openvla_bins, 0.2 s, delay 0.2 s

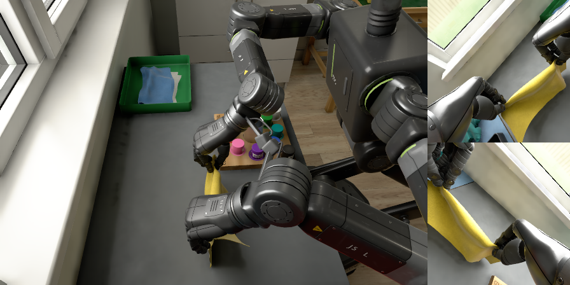R -5 59 720, 0 67 74, -99 12 -12, 0, tips 14 36 125, 20 50 125, 3 50 126, -13 47 122, -28 49 109. L -7 169 568, 0 67 74, 98 16 -15, 0, tips 16 -41 125, 24 -51 126, 4 -46 125, -13 -47 122, -28 -49 109. Base. Camera 687, 0 -67 -74

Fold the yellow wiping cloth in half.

121 133 134 128 132 131 0 128 128 128 128 128 128 128 128 128 128 128 128 128 128 128 119 134 134 128 129 130 0 128 128 128 128 128 128 128 128 128 128 128 128 128 128 128 128 128 128
